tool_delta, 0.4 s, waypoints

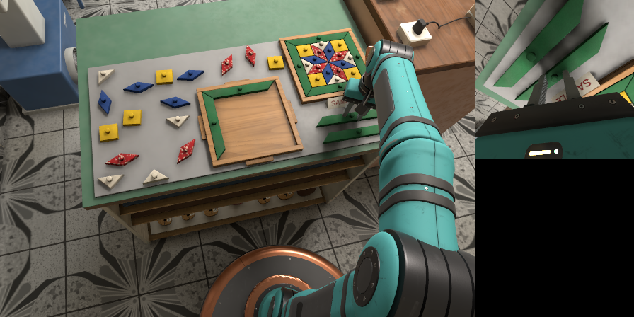R 378 781 508, 0 100 0, -96 0 29, 31. Base. Camera 815, 4 91 41, 100 -5 0

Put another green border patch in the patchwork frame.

R500500493500500500469 B500500500
